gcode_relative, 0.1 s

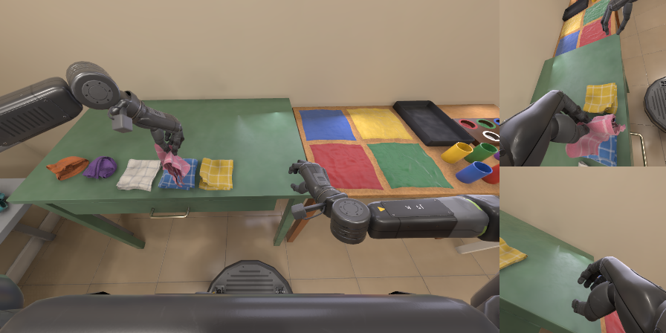R 381 -146 946, 45 26 -85, 88 0 47, 30, tips 15 25 124, 21 69 126, 4 70 125, -13 70 122, -28 72 109. L 422 223 1038, -10 15 -98, -56 81 18, 0, tips 13 -40 125, 23 -50 126, 5 -53 126, -13 -47 121, -28 -49 109. Base. Head 0 52. Camera 76 -7 1417, 60 0 -80, 0 -100 -1

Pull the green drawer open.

T1 G91 G1 X-0.2 Y1.0 Z0.2 A0.0 B0.0 C0.0 S30.0
T2 G91 G1 X-0.3 Y1.1 Z-0.1
M100 (base) -5.0 15.1 0.0
